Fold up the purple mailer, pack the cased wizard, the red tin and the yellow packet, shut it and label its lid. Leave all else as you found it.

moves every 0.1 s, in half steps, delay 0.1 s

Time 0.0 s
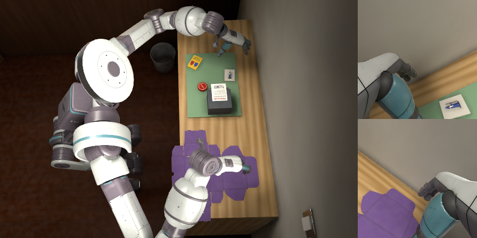C565 R541849347500600500600500510119t521486652i530630654m506630655e460849259 L559858506500600500400500490119t522514652i530370654m506370654e458865566

hold
Rt500498500i500503499m500501500
Rt500490496i500512494m500507496
Rt499481490i500522486m500514491
Rt500476485i500525480m500523483
Rt500479483i500518483m500523482
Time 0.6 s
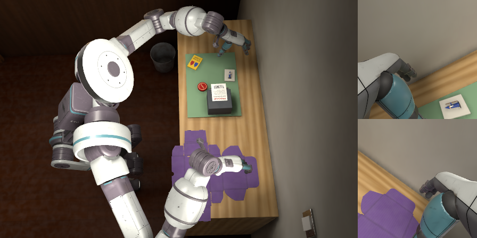C565 R541849347500600500600500510119t521472645i530645646m506640648e460849259 L559858506500600500400500490119t522514652i530370654m506370654e458865566

Rt500487488m500514487
Ri500505495m500507493
Rt499498497
Rt500500499
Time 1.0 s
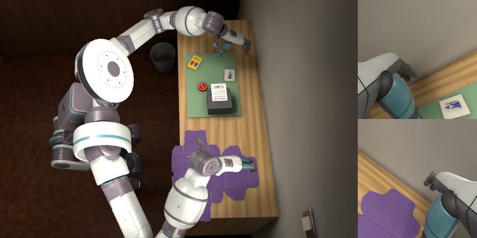C565 R541849347500600500600500510119t521456631i530659631m506659632e460849259 L559858506500600500400500490119t522514652i530370654m506370654e458865566

Rt501500499
R500502500 L500502500
Re494494499 Le494496501
Re492488497 Le492490501
Re488484498 Le490486501
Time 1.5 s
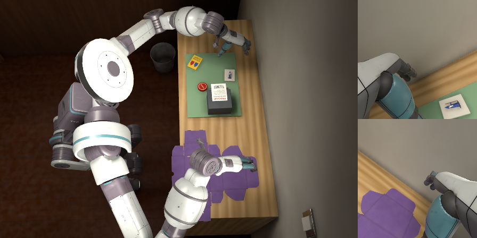C565 R541849347500600500600500510119t522455630i530660630m506660632e460849259 L559859506500600500400500490119t522514652i530370654m506370654e458865566

Re487482496 Le488488500
Re485478496 L500502500e486486500
Re483476496 Le486484500
R500502500e481474495 L500502500e484480500
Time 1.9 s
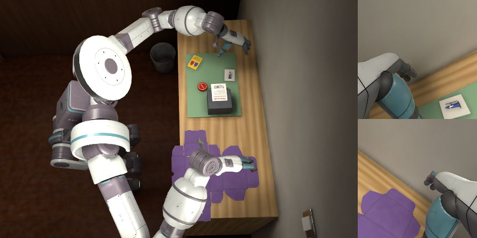C565 R541849347500600500600500510119t522455630i530660630m506660632e457845258 L559858506500600500400500490119t522514652i530370654m506370654e455862566

Re481470495 Le482478500
Re481468495 Le482476500
Re481468495 Le480474501
Re481466497 L500502500e480472501
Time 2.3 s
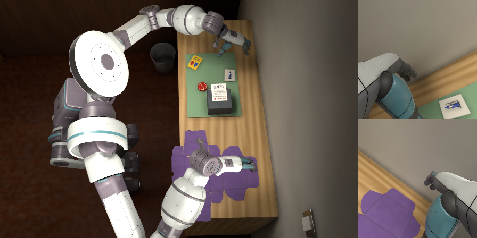C565 R541849347500600500600500510119t522456630i530660630m506660632e454839257 L559859506500600500400500490119t522514652i530370654m506370654e452858566

Re481464497 Le480472501
Re481464497 Le482474498
R500502500e481464497 Le482474498
Re483464496 Le482472498
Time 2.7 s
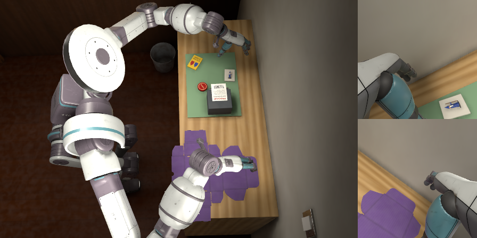C565 R541849347500600500599500510119t522456630i530660630m506660632e450832256 L559859506500600500400500490119t522514652i530370654m506370654e449852566

Re484464498 Le482470498
Re484464498 L498502500e482468498
Re484464498 Le482468498
Re486464500 Le482470498
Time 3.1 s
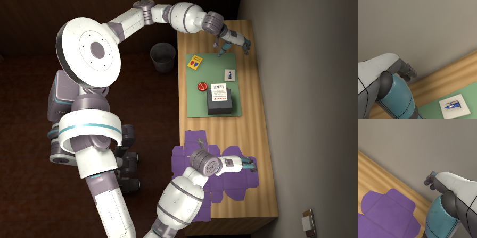C565 R541849347500600500599500510119t522456630i530660630m506660632e447825256 L559859506500600500400500490119t522514652i530370654m506370654e445846566

Re486466500 Le483468496
Re486466500 Le483466496
Re486466502 Le483466496
Re488466502 Le483466494
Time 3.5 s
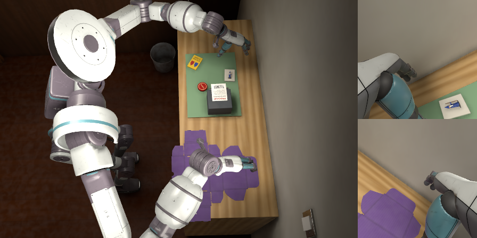C565 R541849347500600500599500510119t522456630i530660630m506660632e444818256 L559859506500600500400500490119t522514652i530370654m506370654e441839565

R500500500e488466504 Le483464494
R502498500e486466504 Le483462494
Re488468504 L500500500e485464492
Re490474503 L500498500e487472494
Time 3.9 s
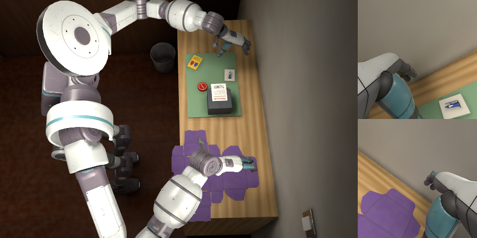C565 R541849347500600500599500510119t522456630i530660630m506660632e441811256 L559859506500600500400500490119t522514652i530370654m506370654e438832564

R500500500e492482503 Le491478495
Re494486503 Le494484497
R500494500e494488503 L500496500e495486497
Re496490501 L500494500e495490497
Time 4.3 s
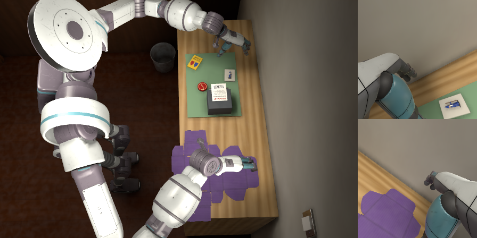C565 R541849347500600500599500510119t522456630i530660630m506660632e440807257 L559859506500600500400500490119t522514652i530370654m506370654e436827563

Le498492498
L500498500
hold
hold
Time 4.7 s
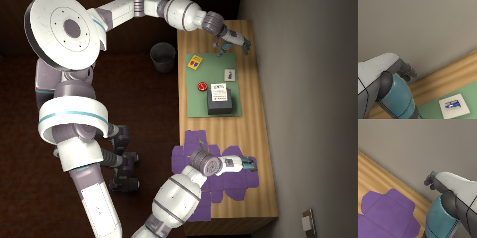C565 R541849347500600500599500510119t522456630i530660630m506660632e439806257 L559859506500600500400500490119t522514652i530370654m506370654e435826562

hold
hold
hold
B495499499
B485495497
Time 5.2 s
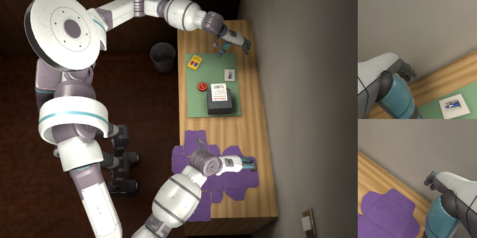C565 R541849347500600500599500510119t522456630i530660630m506660632e439806257 L559859506500600500400500490119t522514652i530370654m506370654e435826562

B471491494
B458488491
B447485489
B440483487
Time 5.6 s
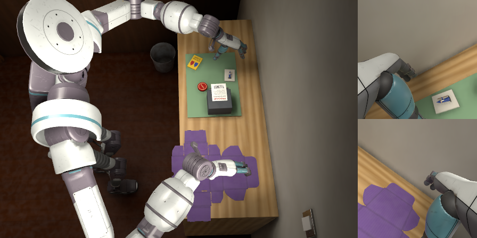C565 R531850341499600499600501509119t522456630i530660630m506660632e428806253 L552859500500600500400500492119t522514652i530370654m506370654e428826558

B436482487
B435482486
B438482487
B444484488
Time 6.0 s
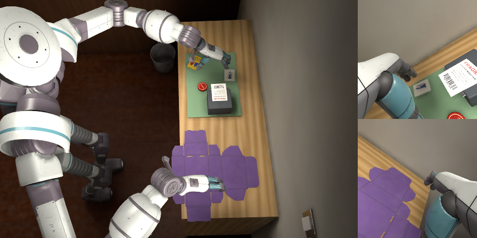C565 R499849324500600500600500504119t522456630i530660630m506660632e389806239 L527858481500600500400500496119t522514652i530370654m506370654e404826544

B453486490
B464490492
B477493495
B490497498
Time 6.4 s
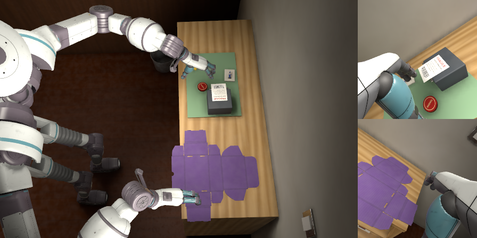C565 R480848314500600500600500502119t522456630i530660630m506660632e372805233 L511858471501600500400501498119t522514652i530370654m506370654e393826538

hold
hold
hold
hold
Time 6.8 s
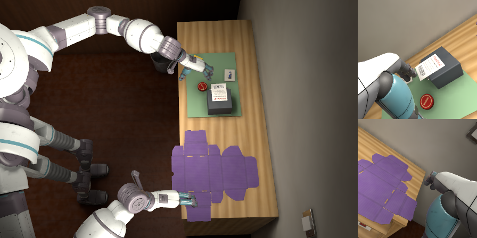C565 R478849313500600500600500502119t522456630i530660630m506660632e369806232 L510859470500600500400500499119t522514652i530370654m506370654e391826537

hold
hold
hold
hold
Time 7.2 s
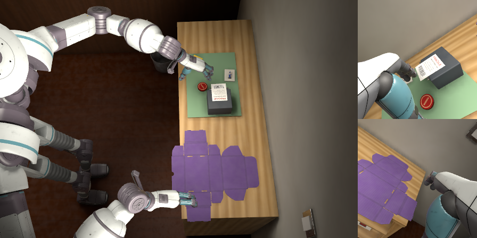C565 R478849313500600500600500502119t522456630i530660630m506660632e369806232 L510858470500600500400500499119t522514652i530370654m506370654e391826537

hold
hold
hold
R500502502502500500500
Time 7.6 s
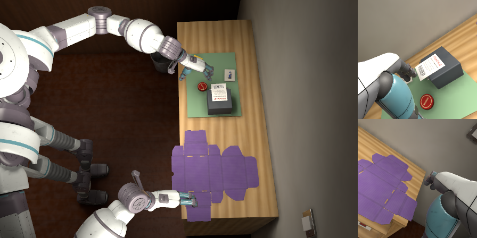C565 R478849313500600500600500502119t522456630i530660630m506660632e369806232 L510858470500600500400500499119t522514652i530370654m506370654e391826537

R501504508506500501500
R502506514508502503500
R502506518513502504500
R503508524517502506500
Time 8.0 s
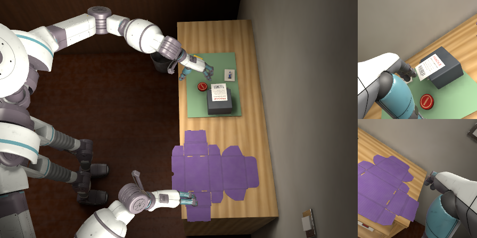C565 R478849315499600503600501501119t522456630i530660630m506660632e369806232 L510858470500600500400500499119t522514652i530370654m506370654e391826537

R504508530521502505500 L500500500
R507508535527504506500e505510505
R507508539531506508500e505510505
R510504545534508509500e507514507
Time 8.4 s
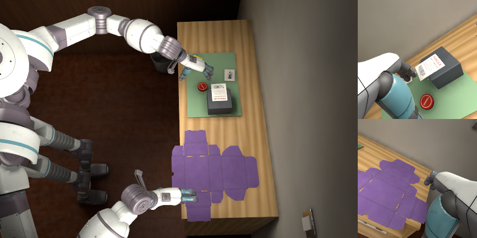C565 R479851321495598517600505500119t522456630i530660630m506660632e370809234 L510858470500600500400500499119t522514652i530370654m506370654e391826537

R509504549538508511500e507520509
R513498551542510512500e506522511
R515496552546512514500e506524511
R520488554550514513500e506524513
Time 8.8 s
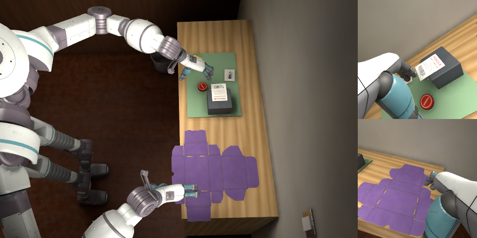C565 R481851333488588546599515496119t522456630i530660630m506660632e372814236 L510859470500600500400500499119t522514652i530370654m506370654e391826537

R522486554553514515500e506528513
R527476551557518516500e506528515
R535470548559520520500e506530517
R540468541564524522500e507532519
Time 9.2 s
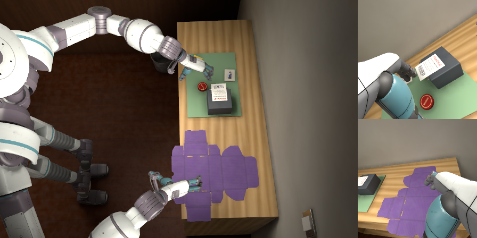C565 R485847344486568572596527493119t522456630i530660630m506660632e374818239 L510858470500600500400500499119t522514652i530370654m506370654e391826537

R545462534566526523500e505534520
R552460523568528527500e505536522
R560456512573530528500e508538525
R568460499575534532500e506538525
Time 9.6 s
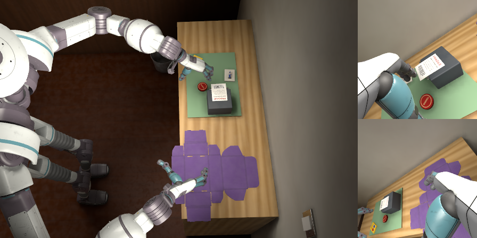C565 R494838353493527596589546494119t522456630i530660630m506660632e376825243 L510858470500600500400500499119t522514652i530370654m506370654e391826537

R573466488578536536500e506542527
R577470475580536539500e506542531
R582482464583538545500e507544535
R586488454590538550500e507544537
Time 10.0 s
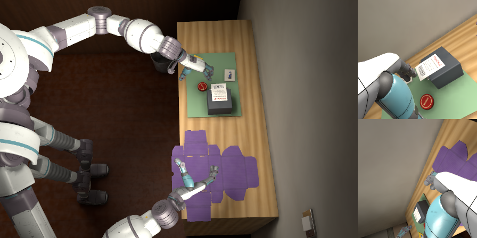C565 R510828351516475595574567505119t522456630i530660630m506660632e377833249 L510858470500600500400500499119t522514652i530370654m506370654e391826537

R587498444597540557500e509544539
R588504433603538560500e511542539
R583506428607536560500e513538539
R574508423607534556500e515532536
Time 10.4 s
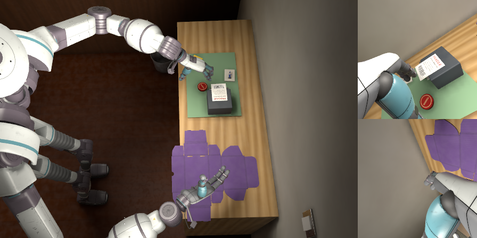C565 R529825338555438555550578538119t522456630i530660630m506660632e379842257 L510858470500600500400500499119t522514652i530370654m506370654e391826537

R564510423604532552500e515526532
R554512424601528547500
R546514427601526543500
R539520432602524540500e516514526
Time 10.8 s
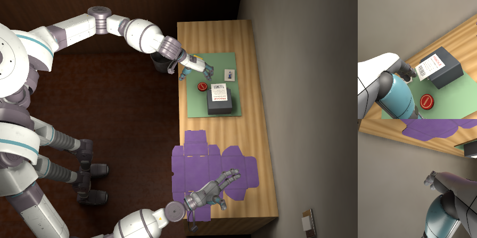C565 R545828319584446494538550578119t522456630i530660630m506660632e382848264 L510858470500600500400500499119t522514652i530370654m506370654e391826537

R533524435602524536500e517512524
R527532444602524534500e518514526
R521538451601526532500e518514526
R517540461603526532500e518514528
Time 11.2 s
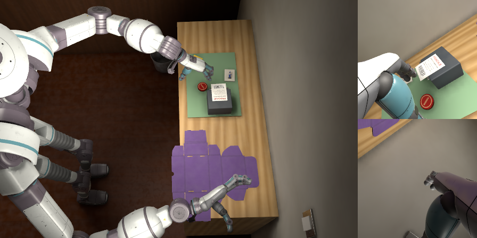C565 R552835304588490454546498589119t522456630i530660630m506660632e385851269 L510859470500600500400500499119t522514652i530370654m506370654e391826537

R511548466607526532500e518514530
R508560473612528533500e519516534
R507566477610530533500e519514536
R504568485602528534500e521512535
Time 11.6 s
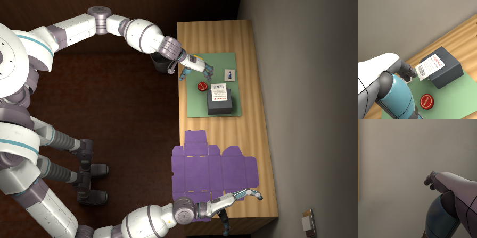C565 R554848296575547453566453558119t522456630i530660630m506660632e389854275 L510858470500600500400500499119t522514652i530370654m506370654e391826537

R501568490587522532500e519512532
R499562494573514530500e518510530
R498556498562510528500e518510528
R496548503556506525500e518506526
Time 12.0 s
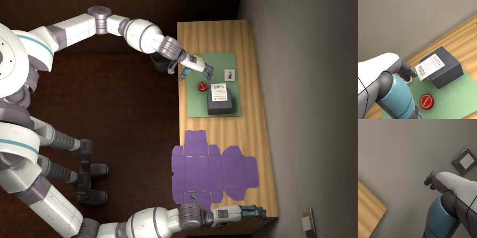C565 R553863296553583485585448512119t522456630i530660630m506660632e393856282 L510859470500600500400500499119t522514652i530370654m506370654e391826537

R495546507550502523500e515506524
R495536509547498520500e515504524
R494530513545496516500e513506522
R494526517542496514500e511506521
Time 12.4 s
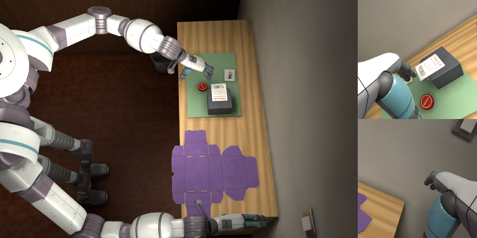C565 R552873298538591517592462493119t522456630i530660630m506660632e396857287 L510858470500600500400500499119t522514652i530370654m506370654e391826537

R495518519540494513500e513504520
R495510521540494511500e511504521
R493506519537494507500e508504517
R493504519535494505500e506504517
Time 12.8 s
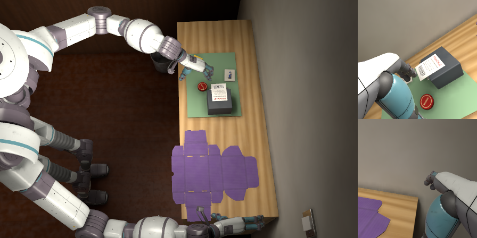C565 R550876303529585545596474487119t522456630i530660630m506660632e398858291 L510858470500600500400500499119t522514652i530370654m506370654e391826537

R495500519533494506500
R496496517533494504500
R494496513529496502500
R494494513526496500500
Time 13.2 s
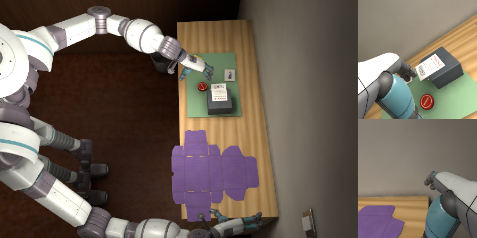C565 R549876308524572565597481485119t522456630i530660630m506660632e400859294 L510858470500600500400500499119t522514652i530370654m506370654e391826537

R495492511522496501500
R497492508520496501500
R497492508518496500500
R497494506516498500500
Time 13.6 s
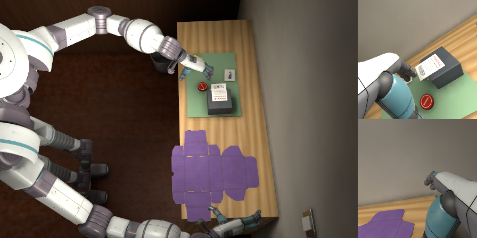C565 R547874311522561576598484485119t522456630i530660630m506660632e401859297 L510858470500600500400500499119t522514652i530370654m506370654e391826537

R499494504512498500500
R499496504508498501500
hold
R500500500502500500500
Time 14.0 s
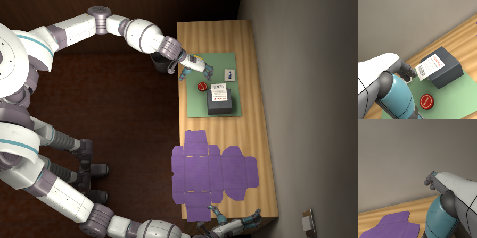C565 R547872312520554582598485485119t522456630i530660630m506660632e402859298 L510858470500600500400500499119t522514652i530370654m506370654e391826537

hold
hold
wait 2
L499502496500502500500
L500504488500508502500
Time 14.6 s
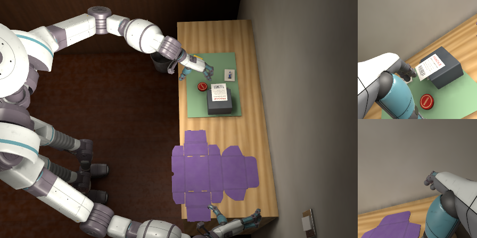C565 R547872312520553582598485485119t522456630i530660630m506660632e402860298 L510858470500600500400500499119t522514652i530370654m506370654e391826537

L499506476500514502500e509510489
L499508466501520504500e512516482
L500512456501526504500e515520476
L501512445501532504500e518522471
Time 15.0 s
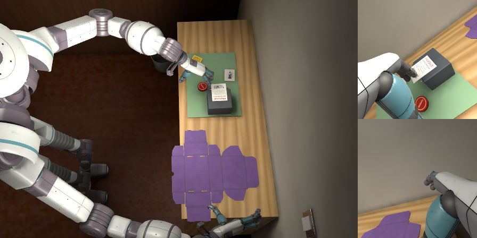C565 R547872312520553582598486485119t522456630i530660630m506660632e402860298 L509860464498600500401498510119t522514652i530370654m506370654e393827535

L499514434498538502500e520526467
L498514426498544502500e523530462
L499510419498550500500e524530456
L498508413496552499500e526530452
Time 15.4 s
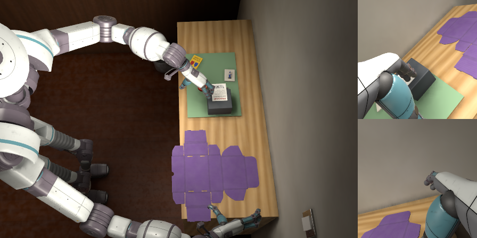C565 R547872312520553582598485485119t522456630i530660630m506660632e402860298 L509862451497600501407497537119t522514652i530370654m506370654e397832528

L497506407493554495500e523532448
L499502405493556491500e525534446
L499498403492556487500e525532444
L499496403490554485500e523530444
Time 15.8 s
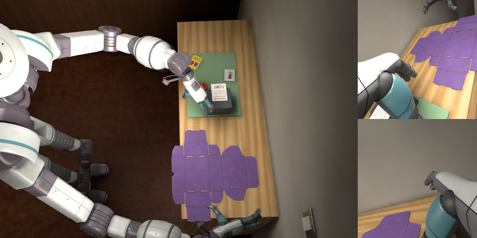C565 R547872312520553582598485485119t522456630i530660630m506660632e402860298 L509863432501600498428503570119t522514652i530370654m506370654e402839518

L499492403487552482500e520528443
L499490407487550480500e518528443
L500486411487546478500e519526445
L499484417487540478500e517522447
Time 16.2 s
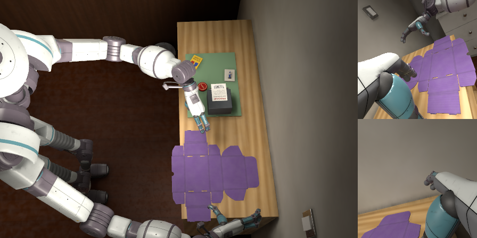C565 R547872312520553582598485485119t522456630i530660630m506660632e402859298 L510861412512599488459516590119t522514652i530370654m506370654e407844506

L500484423487536480500e516520451
L501482431487532480500e512516456
L500486441487526482500e509514462
L500486454490520485500e506510469
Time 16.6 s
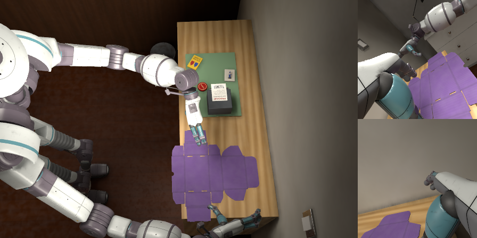C565 R547873312520553582598486485119t522456630i530660630m506660632e402860298 L510858396522594475486528595119t522514652i530370654m506370654e410848496

L499488464492516489500
L499492476495510491500
L500496486495506495500
L499500496498502498500
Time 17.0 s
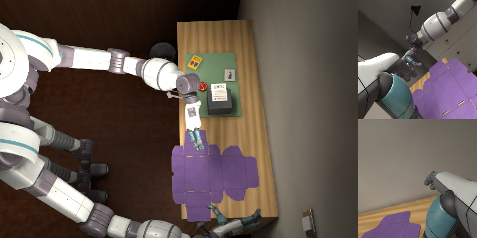C565 R547872312520553582598485485119t522456630i530660630m506660632e402859298 L510855389527591468498534594119t522514652i530370654m506370654e411850491

L500500500
hold
hold
R500506500t500503502i500497503m500498503 L506508499t500498501i500502501m500502500
R500510500i500497502m500499501 L510518501t500496501i500503501
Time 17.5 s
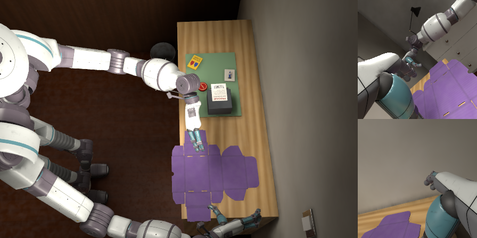C565 R547872312520553582598485485119t522456630i530660630m506660632e402859298 L510855389527591467498534594119t522514652i530370654m506370654e411850491

R498514500t500501501m500499501 L514524500t500499500i500501500m500501500
R498514498t500504503i500496504m500496503 L514524500t500498501i500503501m500504500
R498514498t500505505i500496504m500495505 L514522500t500496500i500504500m500505500
R500514498t500504505i500496505m500495505 L512522502t500494501i500506500m500505500
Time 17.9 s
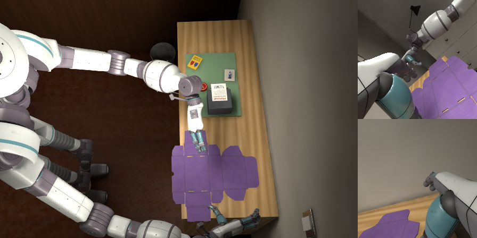C565 R547875312520553582598485485119t522459633i530656634m506657635e401860299 L513860389526591467498534594117t522510653i530374655m506373654e412851489

R500514500t500504505i500495504m500495504 L514522500m500505500
R500514500t500504504i500495505m500495505 L514522500t500495501i500501500m500502500
R498514500t500504503i500495504m500495504 L514522500t500487502i500506502m500504501
R498514498t500503502i500495504m500495504 L512522500t500498500i500504500m500503500
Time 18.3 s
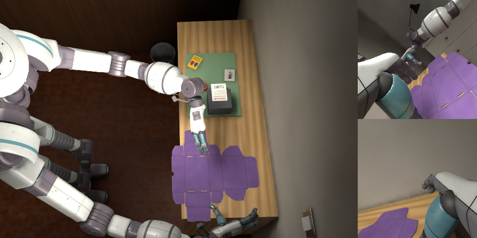C565 R546878312520553582598485485119t522465639i530650640m506650641e401860299 L516864389527591467498534594104t522503654i530379655m506378654e412851488

R498514500t500502501i500496503m500496503 L512522500t500499499m500505500
R498512500t500503502i500495504m500496504 L512522500i500500499m500504500
R498514500i500496503m500496503 L514522502t500499499i500503500m500505500
R500514498t500504502i500495503m500495503 L514524500t499496500i500505500m500505500
